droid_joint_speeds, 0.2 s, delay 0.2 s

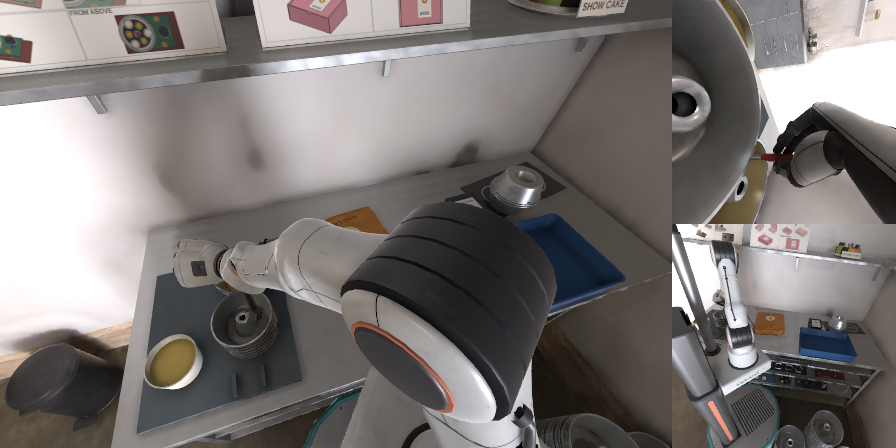R joints -75 22 117 -28 -22 -26, 221 669 1006, 53 47 -71, -63 77 4, 6, tips 19 53 176, 34 80 177, 10 82 180, -14 62 79, -31 60 72. Torso joints 583. Base. Head 26 50. Camera 9 193 1645, 58 28 -77, 44 -90 0

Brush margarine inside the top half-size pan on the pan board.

[0.00, 0.01, -0.01, -0.01, 0.01, 0.01, 1.00, 0.000, 0.000, 0.000, 0.000, 0.000, 0.000, 0.000, 0.000, 0.000, 0.000, 0.000, 0.000, 0.000, 0.000, 0.000, 0.000, 0.000, 0.000, 0.00, 0.00, 0.00]
